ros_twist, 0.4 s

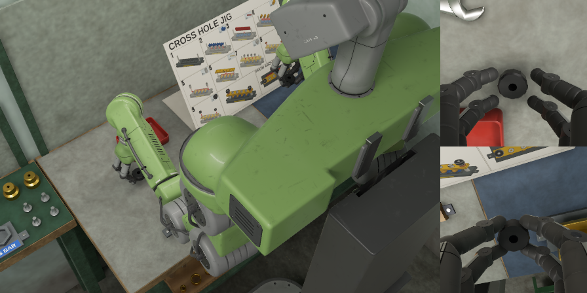R 454 -351 135, 0 0 -100, -22 -98 0, 14, tips 18 -15 145, 18 15 145, -18 15 145, -18 -15 145. L 512 155 33, 0 0 -100, 0 100 0, 36, tips 19 26 147, 18 -25 146, -18 -25 146, -18 26 147. Base. Camera -265 485 1210, 47 -38 -79, -62 -79 1

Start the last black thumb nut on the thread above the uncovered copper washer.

right_twist: {linear: {x: 0.000, y: 0.000, z: 0.000}, angular: {x: 0.00, y: 0.00, z: 0.00}}
right_gripper: {position: 0.000}
right_thumb: {thumb_x: 0.000, thumb_y: 0.000, thumb_z: 0.000}
right_index: {index_x: 0.000, index_y: 0.000, index_z: 0.000}
right_middle: {middle_x: 0.000, middle_y: 0.000, middle_z: 0.000}
right_ring: {ring_x: 0.000, ring_y: 0.000, ring_z: 0.000}
left_twist: {linear: {x: -0.001, y: -0.001, z: -0.020}, angular: {x: 0.00, y: 0.00, z: 0.00}}
left_gripper: {position: 0.035}
left_thumb: {thumb_x: 0.000, thumb_y: 0.000, thumb_z: 0.000}
left_index: {index_x: 0.000, index_y: 0.000, index_z: 0.000}
left_middle: {middle_x: 0.000, middle_y: 0.000, middle_z: 0.000}
left_ring: {ring_x: 0.000, ring_y: 0.000, ring_z: 0.000}
cmd_vel: {linear: {x: 0.000, y: 0.000}, angular: {z: 0.000}}
